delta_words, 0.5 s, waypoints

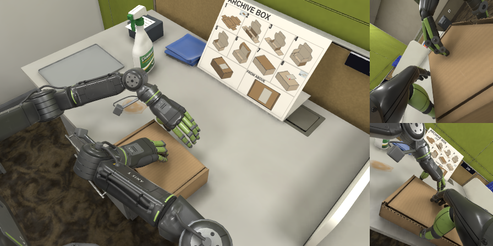R -107 702 458, 9 98 17, 74 -18 65, 82, tips 15 -2 124, 21 93 126, 4 99 124, -12 95 122, -26 91 109. L -11 733 577, 39 92 -2, -62 28 73, 96, tips 15 11 123, 21 -104 125, 4 -104 125, -13 -105 121, -28 -103 103. Base. Camera 781, 1 76 65, 100 -1 0

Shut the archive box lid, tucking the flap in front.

R right 2 down 5 away 1 tipnear 1 tipleft 1 close 40t501529499i500488500m500490501r500496500l499502500 L right 1 down 1t500500500i500500500m500500500r500500500l500500500
